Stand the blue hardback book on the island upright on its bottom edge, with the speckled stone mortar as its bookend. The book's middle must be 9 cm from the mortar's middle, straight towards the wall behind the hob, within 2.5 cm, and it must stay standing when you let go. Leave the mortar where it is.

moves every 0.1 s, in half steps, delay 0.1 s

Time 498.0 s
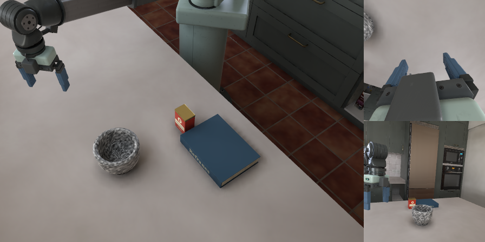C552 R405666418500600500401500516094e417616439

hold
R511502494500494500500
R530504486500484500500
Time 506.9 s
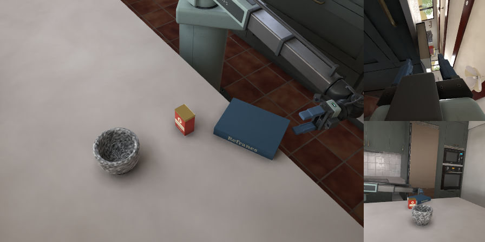C552 R595702412406500465500400500068e636700453

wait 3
R502500499
hold
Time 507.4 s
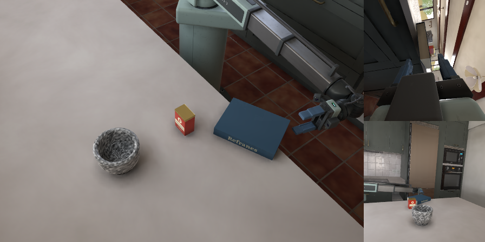C552 R595702412406500465500400500068e636700453

hold
hold
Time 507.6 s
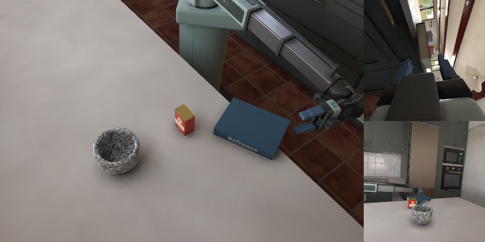C552 R596702412406500465500400499068e636700453

R489500496
R474500490
R456500485
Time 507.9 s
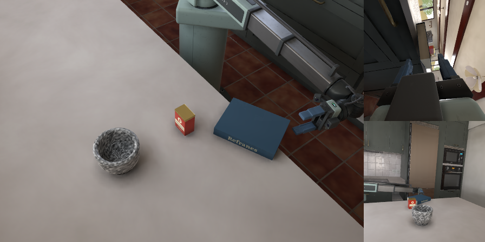C552 R594702412406500465500400499068e634700453

R444500479
R434500474
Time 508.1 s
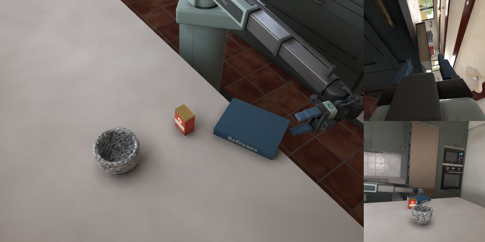C552 R589702410406500465500400499068e629700451

R433500475
R442500478
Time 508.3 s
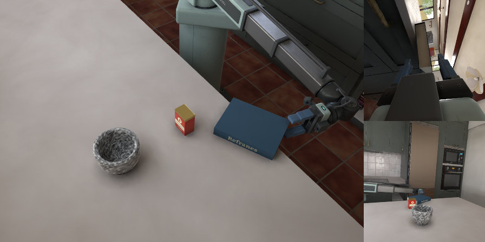C552 R582702407406500465500400499068e623700449

R452498483
R466500487
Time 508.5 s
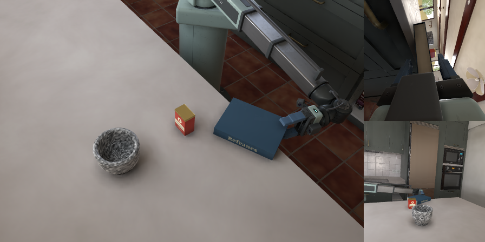C552 R577702405406500465500400499068e618699447

R474500490
R484500493
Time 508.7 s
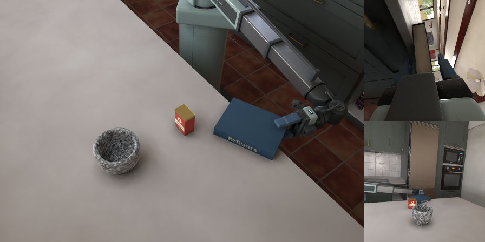C552 R573702404406500465500400499068e615699446

hold
R500500500
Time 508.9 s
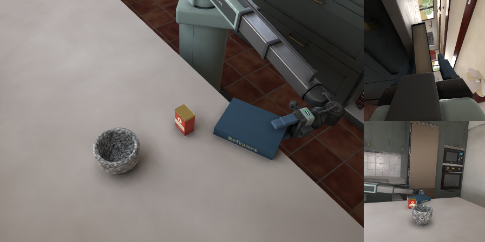C552 R572702403406500465500400499068e614699446

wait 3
R500500500499500498460
R500500500499500498460
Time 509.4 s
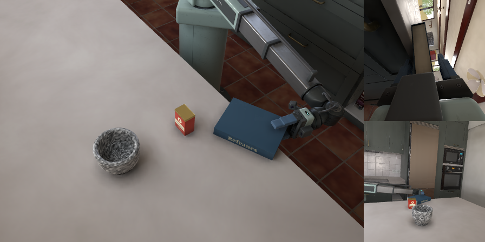C552 R572702403406500465500400499068e614699446

R500500500500500500460
hold
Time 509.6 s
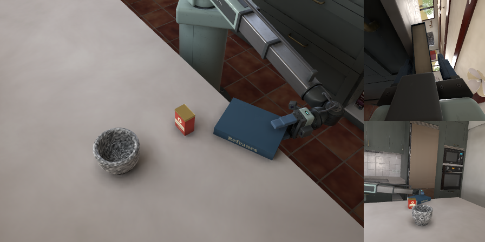C552 R572702403406500465500400500068e614699446

R500500500500500500460
R500500500500500500460
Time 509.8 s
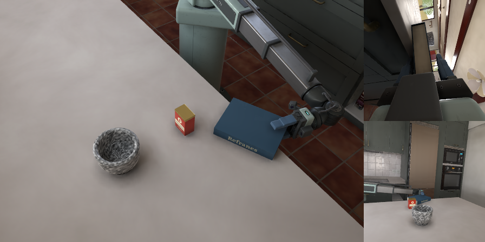C552 R572702403406500465500400500051e614699446

R500500500500500500460
R500500500500500500461
